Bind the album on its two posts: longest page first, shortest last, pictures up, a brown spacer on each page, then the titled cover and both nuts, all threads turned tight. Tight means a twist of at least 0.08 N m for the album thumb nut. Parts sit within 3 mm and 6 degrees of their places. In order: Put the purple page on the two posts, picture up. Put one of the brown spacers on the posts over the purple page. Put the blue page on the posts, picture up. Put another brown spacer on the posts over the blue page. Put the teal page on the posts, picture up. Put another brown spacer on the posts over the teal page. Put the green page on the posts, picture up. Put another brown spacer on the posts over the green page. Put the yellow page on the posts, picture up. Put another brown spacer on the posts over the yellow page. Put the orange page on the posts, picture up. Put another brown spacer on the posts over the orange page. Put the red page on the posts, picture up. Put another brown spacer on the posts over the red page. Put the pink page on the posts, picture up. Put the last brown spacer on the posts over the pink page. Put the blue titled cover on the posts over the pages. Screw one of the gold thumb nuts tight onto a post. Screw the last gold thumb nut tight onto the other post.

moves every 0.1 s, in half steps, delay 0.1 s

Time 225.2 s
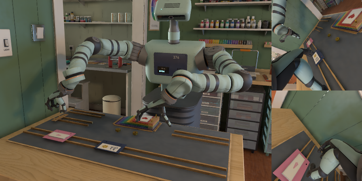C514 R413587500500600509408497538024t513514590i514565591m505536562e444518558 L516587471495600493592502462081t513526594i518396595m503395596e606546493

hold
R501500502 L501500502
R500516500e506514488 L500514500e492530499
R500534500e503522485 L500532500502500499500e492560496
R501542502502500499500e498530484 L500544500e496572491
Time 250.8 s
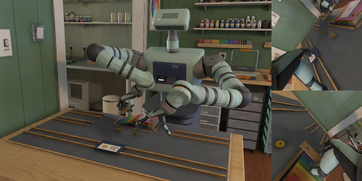C514 R491601543496600501408495538010t515523590i515555592m505537555e455528545 L517597471496600493592501462081t513526594i518396595m503395596e606564490

R607500486
R596502487e579528462
R581504491e568528473
R561508494
R536508498
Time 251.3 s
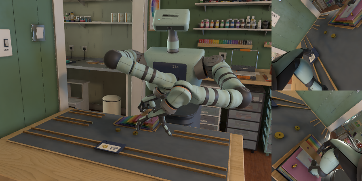C514 R515602540496600502408495538010t515523590i515555592m505537555e473533536 L517597471495600493592502462081t513526594i518396595m503395596e606564490

R516506501
hold
R501498502
hold
hold
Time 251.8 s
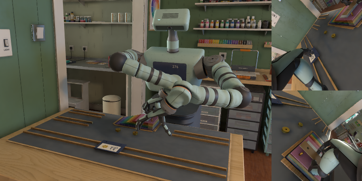C514 R520603539497600502408496538010t515523590i515555592m505537555e478535535 L517597471495600493592502462081t513526594i518396595m503395596e606564490

hold
hold
R495498504
hold
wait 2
R512502496501500502500
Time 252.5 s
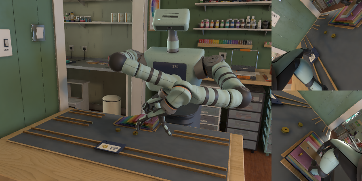C514 R520604539497600502408496538010t515523590i515555592m505537555e478535535 L517597471495600493592502462081t513526594i518396595m503395596e606564490

R521504491502502503500
R515502493
R504502499
R500502503
R498504504
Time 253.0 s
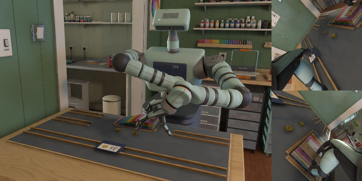C514 R523605537495600503408494539010t515523590i515555592m505537555e482535534 L517597471495600493592502462081t513526594i518396595m503395596e606564490

R498504504i500495498m500501499
R500502503
R500500503
hold
R498498501
